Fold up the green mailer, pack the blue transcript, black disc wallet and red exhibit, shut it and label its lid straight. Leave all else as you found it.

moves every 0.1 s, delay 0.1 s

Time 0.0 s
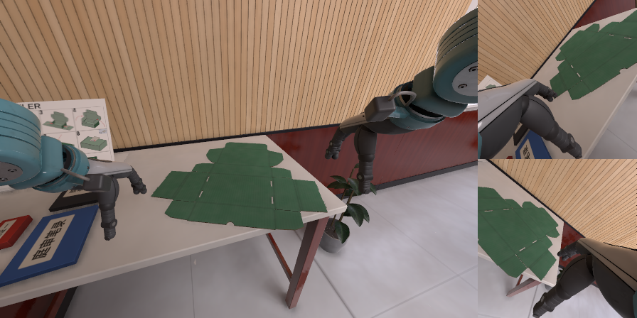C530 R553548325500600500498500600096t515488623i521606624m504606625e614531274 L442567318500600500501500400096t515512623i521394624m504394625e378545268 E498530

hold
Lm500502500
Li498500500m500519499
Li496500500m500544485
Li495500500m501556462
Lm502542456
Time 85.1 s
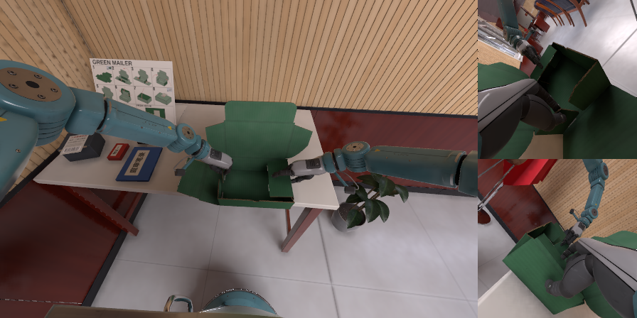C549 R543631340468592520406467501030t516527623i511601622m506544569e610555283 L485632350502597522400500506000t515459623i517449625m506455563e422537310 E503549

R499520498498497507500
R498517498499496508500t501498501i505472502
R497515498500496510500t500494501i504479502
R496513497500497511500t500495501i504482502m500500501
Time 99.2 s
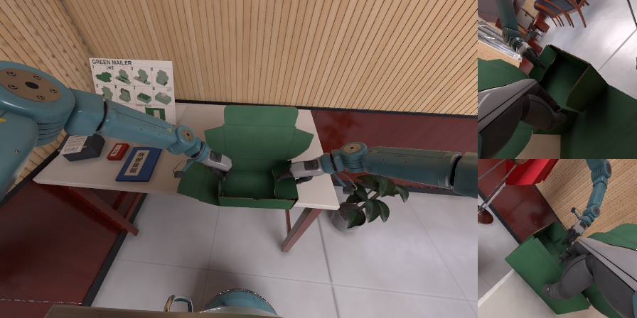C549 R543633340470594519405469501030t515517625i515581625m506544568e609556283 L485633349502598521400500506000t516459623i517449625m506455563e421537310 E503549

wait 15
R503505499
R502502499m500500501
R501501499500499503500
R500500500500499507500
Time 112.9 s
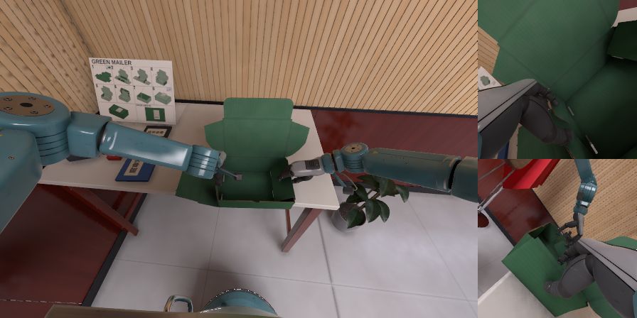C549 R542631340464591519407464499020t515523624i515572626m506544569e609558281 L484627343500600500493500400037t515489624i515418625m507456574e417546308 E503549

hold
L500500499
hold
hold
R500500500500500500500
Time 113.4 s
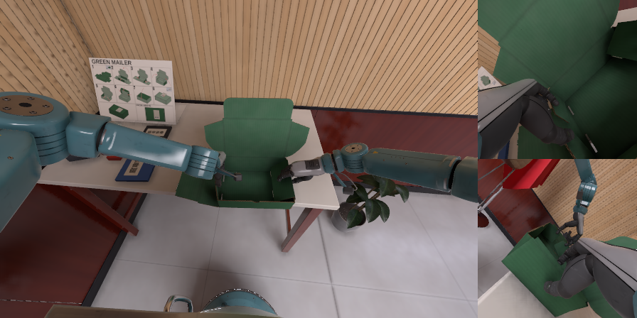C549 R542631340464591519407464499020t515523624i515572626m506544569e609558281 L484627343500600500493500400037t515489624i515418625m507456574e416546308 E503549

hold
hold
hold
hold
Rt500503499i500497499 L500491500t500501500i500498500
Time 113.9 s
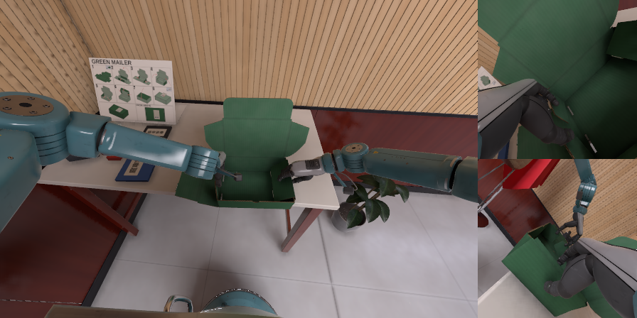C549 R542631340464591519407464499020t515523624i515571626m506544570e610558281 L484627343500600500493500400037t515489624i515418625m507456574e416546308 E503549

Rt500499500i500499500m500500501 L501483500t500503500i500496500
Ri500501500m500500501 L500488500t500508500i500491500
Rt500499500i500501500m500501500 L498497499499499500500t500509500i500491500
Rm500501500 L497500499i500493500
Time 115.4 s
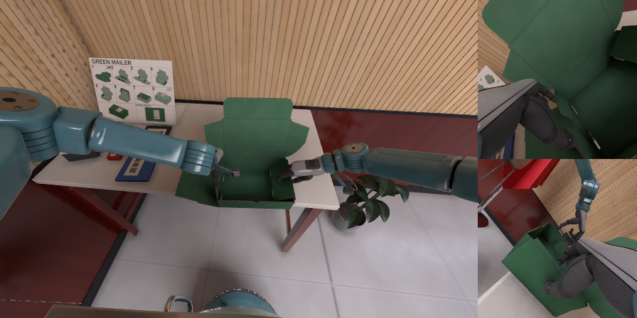C549 R542631340464591519407464499023t515521624i515574626m506543570e610558281 L482623342500600499495499400053t515500624i515407626m507456574e414544307 E503549

L497502501
L498503500
L499504500
L499506500
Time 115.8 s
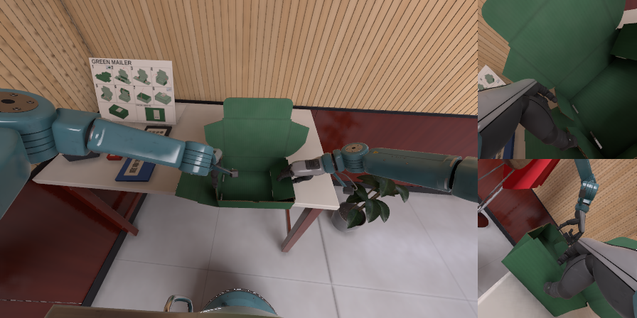C549 R542631340464591519407464499023t515521624i515574626m506543570e610558281 L481623342500600500495500400053t515500624i515407625m507456574e413544307 E503549

Ri500497500 L499507500
Li501500500
hold
hold
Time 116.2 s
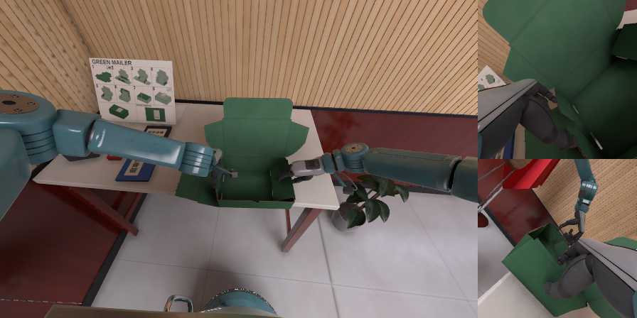C549 R542631340464591519407464499022t515521624i515573626m506543570e610558281 L481624343500600501495501400053t515500624i515408625m507456574e413545307 E503549

Li501499500
Ri501498499 L500507499t501496500i501503500
L500508499t501488501i501511501m500500498
Lt501481500i501518500m500500497
L499508499t501479499i501520499m500500497
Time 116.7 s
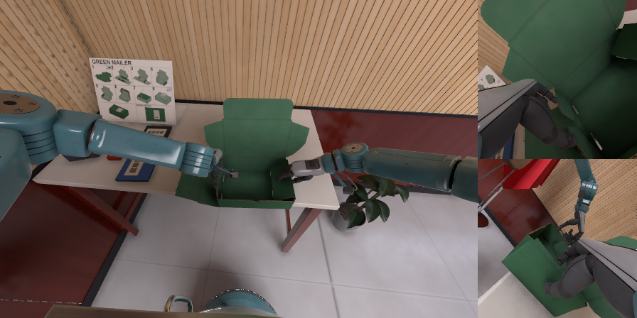C549 R542631340464591519407464499022t515521624i515573625m506543570e609558281 L481624343500600501495501400048t515496624i515411625m507456574e413545307 E503549

Lt501481498i501517498m500500497
L499506499t501486498i501512498m500500497
Ri500498500 L500505500t500496500i500501500m500500497
Rm500501500 L501502500t499513501i499487501m500500505
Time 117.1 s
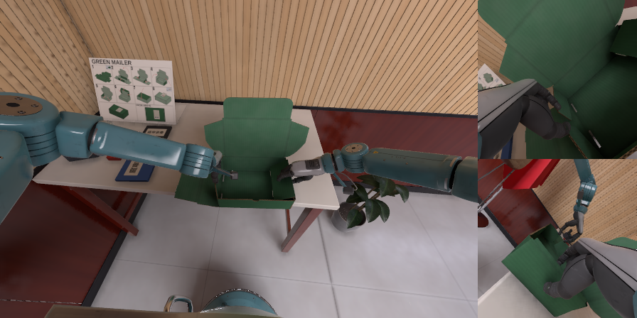C549 R542631340464591519407464499022t515521624i516573625m506543570e610558281 L481626342500600499495499400015t516474623i516432624m507456570e413546307 E503549

Lt499515501i498485501m500500505
Li499488501
Ri500497500m500500501
R500500500
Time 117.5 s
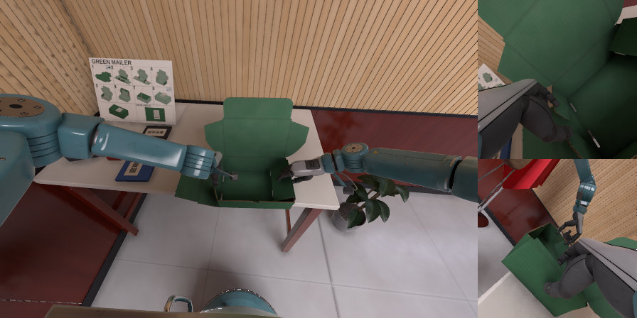C549 R542631340464591519407464499023t515521624i515574625m506544570e610558281 L481626342500600499495499400035t515487624i515418625m507456574e414546307 E503549

hold
L500500501
Ri501497500 L500501502
Rm500499500
hold
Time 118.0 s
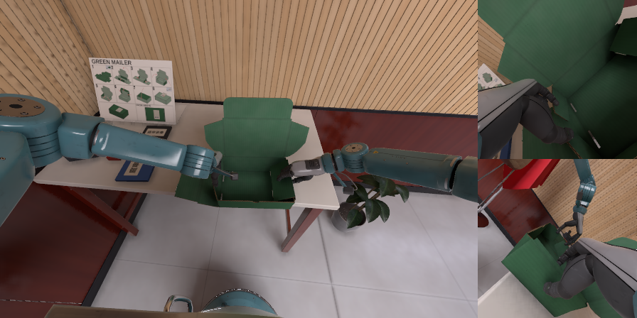C549 R542631340464591519407464499023t515521624i515573626m506544571e610558281 L481626342500600499495499400037t515488624i515417626m507456574e414546307 E503549

hold
Ri500498500 L498491500
L496483500
L488488500
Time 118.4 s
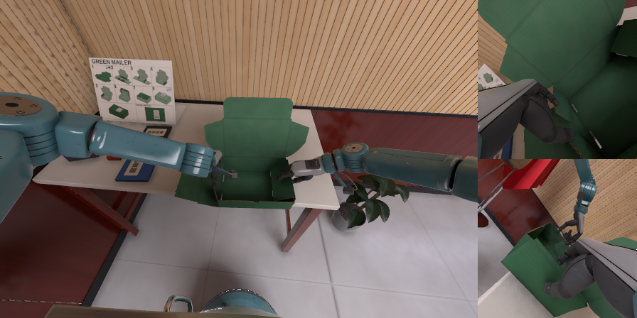C549 R542631340464591519407464499022t515521624i516573626m506543570e610558281 L480624343500600499495499400037t515488624i515417626m507456574e413546307 E503549

L482500501
L486513501
L496520500e501509500
L508515500
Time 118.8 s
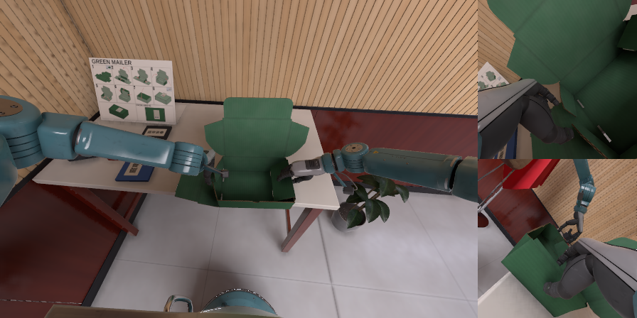C549 R542631340464591519407464499022t515521624i515573626m506543570e610558281 L475627343500600499495499400037t515488624i515417626m507456574e409546305 E503549

L518505500
Rm500501500 L522500499
L520498499t500496500i500502500
Ri500498499 L509487500502503500500t500490500i500508500
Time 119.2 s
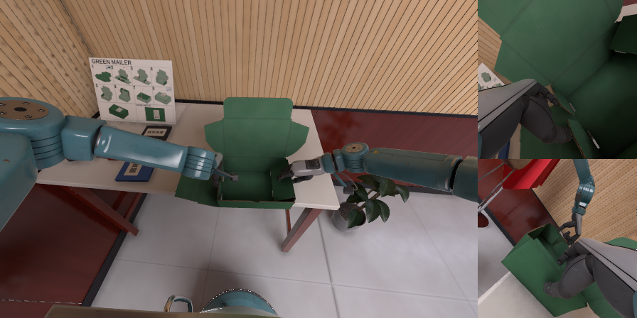C549 R542631340464591519407464499023t515521624i515573626m506544570e610558281 L483628342500600499495499400036t515488624i515418626m507456574e416548307 E503549

L499476501503507500500t500488500i500512500e491482498
L495477501505510501500t500498500i500505500
L497485501506513501500t501493499i501507499m500500499
L499493502507515501500t500501500i500503500m500500501
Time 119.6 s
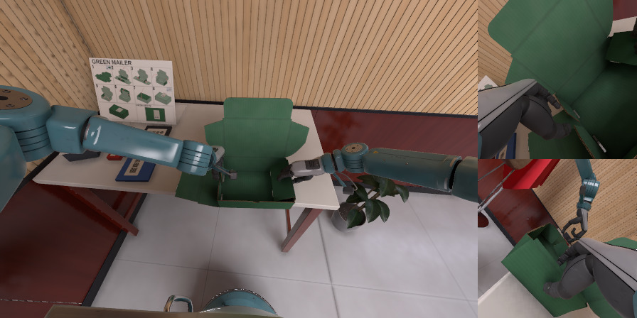C549 R542631340464591519407464499023t515521624i515573625m506544570e610558281 L482620343499600505483505402023t515479624i515427626m507456574e413543307 E503549

L500497502507517501500t500498500i500504500
L500499502508518501500i500502500
L500499502508517501500t501491499i501510498m500500498
L500499502508517501500t500501500i500501500m499500500e490498495
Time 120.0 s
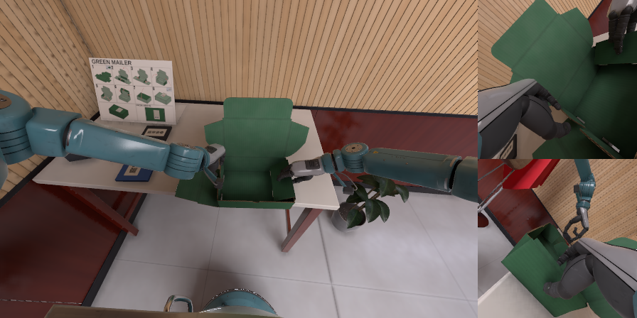C549 R542631340464591519407464499023t515521624i515573625m506544570e610558281 L482618344501599517459515410019t515477624i515431625m507456574e407542304 E503549

L500499502508517501500t500495499i500506499m500500499
Rt500501500 L501499502508518501500t499502501i499495501m500500501
Ri501498500 L500499502508517501500
L500499502508517501500t500502501
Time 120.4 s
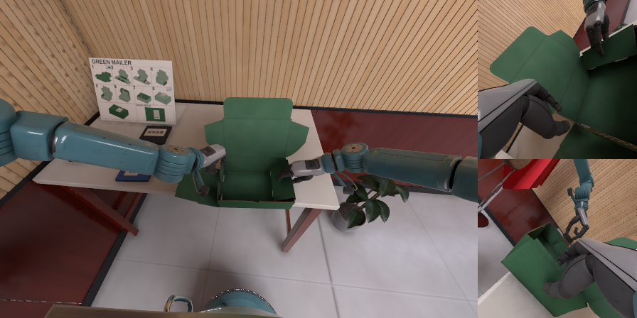C549 R542631340464591519407464499023t515521624i515573625m506544570e610558281 L483617346505596528437525427014t515474624i515434625m506456574e402542302 E503549

L499499502508517501500
L499499503508517501500
Ri500498500 L500500503507517502500t500499500i500501500
Rt501501500 L500500503505517503500
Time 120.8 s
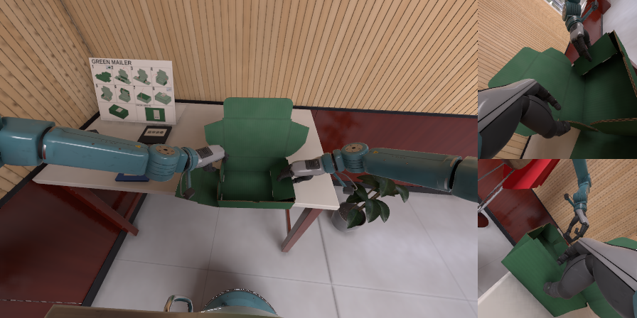C549 R542631340464591519407464499023t515521624i516573625m506544570e610558281 L483617347512592538418531451017t515475625i515431625m506456574e397543299 E503549

L500500503502517504500
L501501504499516506500
L501502504497516508500
Rt500502500 L501502505496515510500
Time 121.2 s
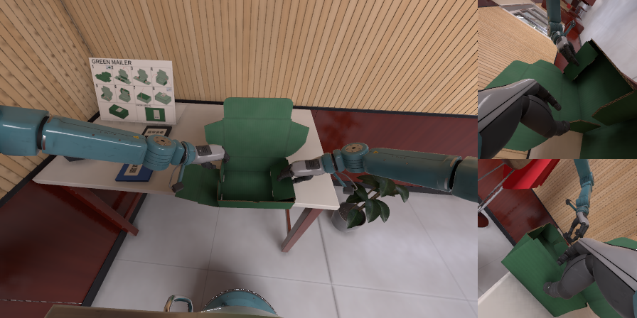C549 R542631340464591519407464499023t515521624i515573625m506544570e610558281 L483617348513593535406523474016t515475625i515432625m506456574e401536301 E503549

L501502505495515511500
L501503505495515510500
L501505504495514510500
Rt500501500 L501511504495512509500
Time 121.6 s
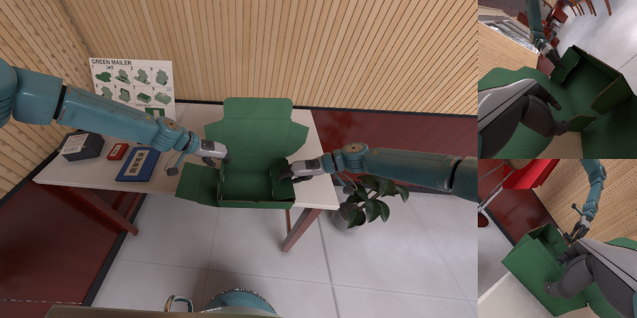C549 R542631340464591519407464499022t515521624i515573625m506544570e609558281 L483619350507596528401510492016t515475625i515432625m506456574e412527305 E503549

L501515503496510508500
Ri500497500 L500511501498506505500
L500504500
Rm500499500
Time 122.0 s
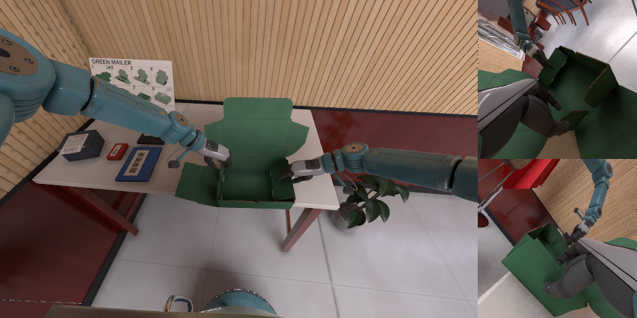C549 R542631340464591519407464499023t515521624i515573626m506544570e610558281 L483623351501597523400500504016t515475625i515432625m506456574e423526308 E503549

hold
L500501500t500497500i500503500
L500504500t500495500i500505500
Ri500498500 L500508500t500495500i500505500
L501509500t500499500i500501500
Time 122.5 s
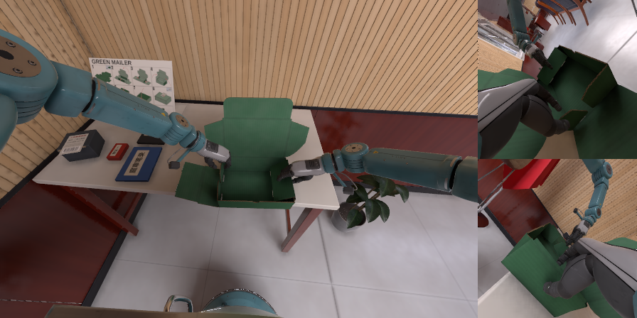C549 R542631340464591519407464499022t515521625i515573626m507543570e610558281 L483625351501597523400500504011t515471625i515435626m506456574e423526308 E503549

L501509500t500493498i501507498m500500499
L501510500t500498500i500502500m500501500
L500509500t500494499i500506499
L500505500t501488496i502512496m500500497
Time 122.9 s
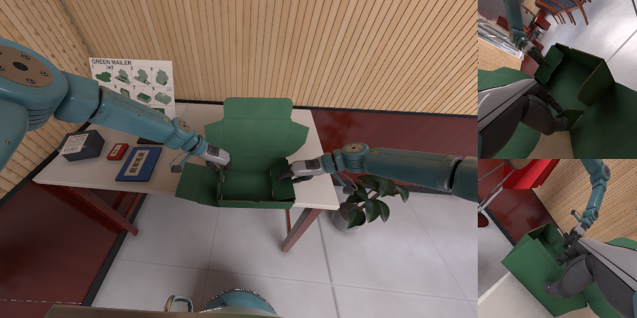C549 R542631340464591519407464499022t515521625i515573626m507543570e610558281 L483629351501597523400500504004t515467624i516440625m507457574e423531309 E503549

Rt500501499 Lt500501500i500499500m499500500
Lm500500501
Lt499503501i499497501
Lt501491497i502510497m500500498
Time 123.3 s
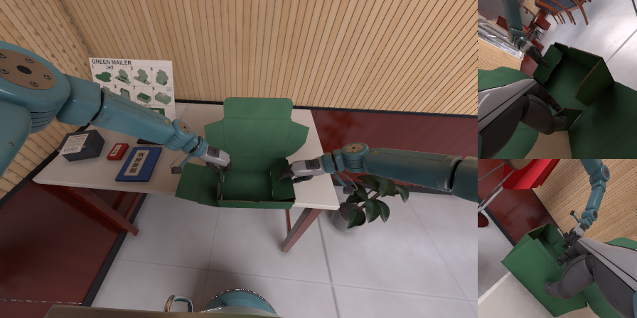C549 R542631340464591519407464499022t515521624i515573626m507543570e610558281 L483629351501597523400500504003t515466624i516440625m506457574e423531309 E503549

Rt500501500i501498499 Lt502481493i503519493m500500497
Lt500499501i500499501m500500501
Lt500501501i499497501m500500502
Lt501493498i501506498m500500499
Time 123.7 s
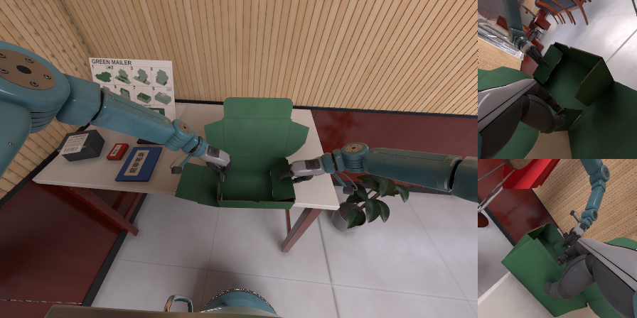C549 R542631340464591519407464499022t515521624i516573625m507543570e610558281 L483629351501597523400500504000t515462623i516445624m506457574e423531309 E503549

Rt500503500i500496500m500500504 Lt502481492i503518492m500500497
Rt500506499i500494499m500500502
Rm500501500 Lm500500497
Ri500493499m500501498 Lm500500497
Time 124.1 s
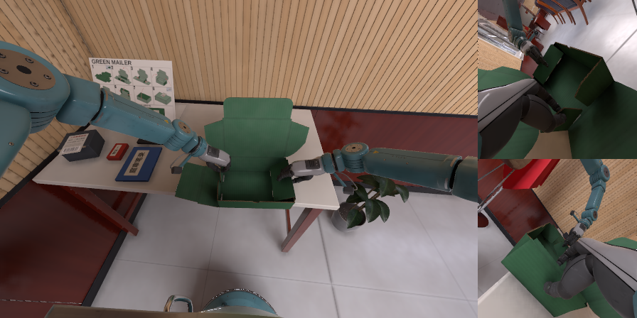C549 R542631340464591519407464499021t515522624i515572625m507543571e610558281 L483629351501597523400500504000t516459622i517447623m506457571e423531309 E503549

Rm500500497 Lt502483493m500500497
Rm500500497 Li503516493m500500497
Rm500500497 Lm500500497
Rt500503500i501496500
